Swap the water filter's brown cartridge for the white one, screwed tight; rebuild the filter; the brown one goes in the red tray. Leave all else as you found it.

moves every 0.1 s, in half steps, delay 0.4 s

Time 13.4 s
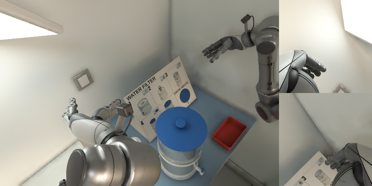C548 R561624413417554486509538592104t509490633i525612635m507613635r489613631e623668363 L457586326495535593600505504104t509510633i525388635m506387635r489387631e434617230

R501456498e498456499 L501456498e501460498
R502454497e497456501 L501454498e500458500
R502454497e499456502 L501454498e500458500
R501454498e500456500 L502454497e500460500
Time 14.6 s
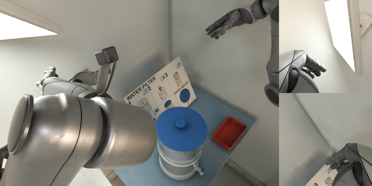C548 R561597413417554486509538592104t509490633i525612635m507613635r489613631e623641364 L457558327495536593600505504104t509510633i525388635m506387635r489387631e434590230

L501498498
R501496498
hold
hold
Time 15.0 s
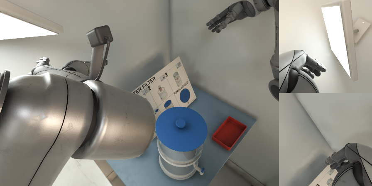C548 R561591413417554486509538592104t509490633i525612635m507613635r489613631e623634362 L457553326495535593600505504104t509510633i525388635m506387635r489387631e434583229

R502496497 B499502499
B495508497
B489518493
B482529489
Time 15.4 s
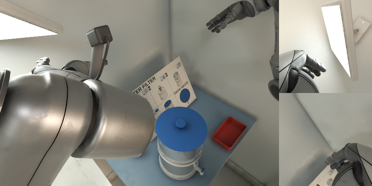C548 R561591413417554486509538592104t509490633i525612635m507613635r489613631e623634363 L457553327495536593600505504104t509510633i525388635m506387635r489387631e434583229

B476539485
B471547482
B467554479
B465557477
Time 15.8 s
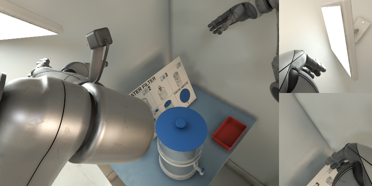C548 R562592409417554487510539592104t509490633i525612635m507613635r489613631e623634359 L457553324496536593600505502104t509510633i525388635m506387635r489387631e433583227

B465558477
B466556478
B468552479
B471546482
